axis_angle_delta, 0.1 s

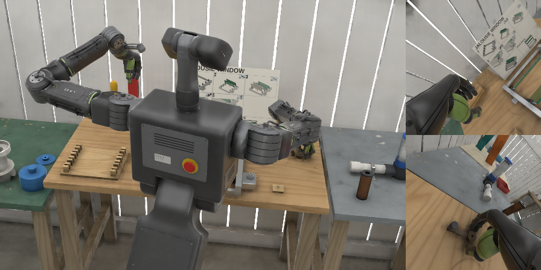R 609 -246 14, 0 0 -100, 15 -99 0, 36, tips 15 22 124, 24 72 125, 6 73 125, -10 40 66, -22 39 60. L 420 395 301, 0 0 -100, -100 0 0, 26, tips 15 -26 125, 21 -67 125, 4 -67 125, -13 -68 122, -28 -70 109. Base. Camera -1128 -482 1134, 80 30 -52, 37 -93 3

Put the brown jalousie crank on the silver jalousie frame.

right position: 0.0 0.0 0.0; rotation: 0.85 0.48 -0.22 0.1; gripper: 3.7; thumb: -0.1 -0.1 0.0; index: 0.0 0.1 0.0; middle: 0.0 0.0 0.1; little: 0.0 0.0 0.0
left position: 0.0 0.0 0.0; rotation: 0.25 0.96 0.09 0.1; gripper: 2.6; thumb: 0.0 0.0 0.0; little: 0.0 0.0 0.0
base: 0.0 0.0 0.0
